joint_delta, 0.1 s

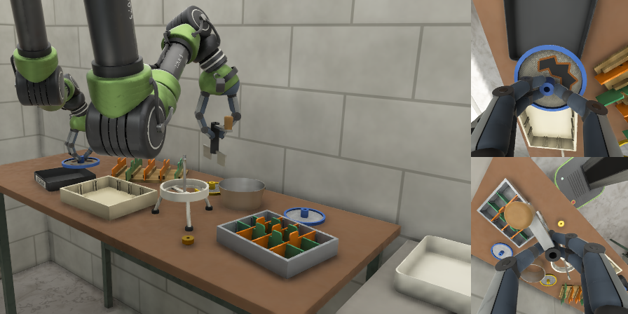R joints -41 7 117 -36 -104 -127, 432 10 300, -2 2 -100, -89 46 3, 6, tips 0 -11 145, 12 12 145, -12 12 145. L joints 66 16 73 30 -75 115, 322 661 113, -13 -3 -99, 99 8 -13, 10, tips 0 13 143, 12 -14 145, -12 -14 146. Torso joints 834. Base. Camera -127 -809 497, 58 77 -25, 80 -59 3

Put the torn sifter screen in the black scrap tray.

R500500500500500500494t500528483i500474485m500475487 L543584337501588486490t500474486i500524489m500526486 B500500500
